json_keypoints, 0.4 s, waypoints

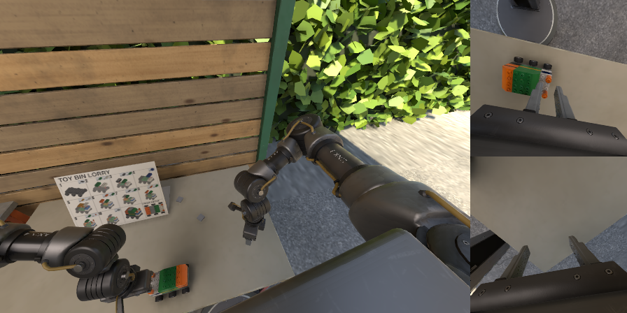R 339 -169 151, 0 0 -100, 82 -58 0, 78. L 286 232 154, 0 0 -100, 11 99 0, 24. Base. Camera 128 -28 816, 68 -24 -70, -33 -94 0
{"right": {"points": [338.8, -169.1, 270.9, 299.2, -141.1, 150.7, 379.1, -197.3, 151.0]}, "left": {"points": [286.8, 232.1, 274.4, 288.9, 253.9, 154.3, 284.1, 209.9, 154.4]}, "base": [0.0, 0.0, 0.000]}

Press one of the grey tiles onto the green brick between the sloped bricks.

{"right": {"points": [338.7, -168.9, 270.9, 299.2, -140.9, 150.7, 379.0, -197.2, 151.0]}, "left": {"points": [286.4, 232.7, 274.3, 288.5, 254.5, 154.3, 283.7, 210.5, 154.4]}, "base": [0.0, 0.0, 0.072]}
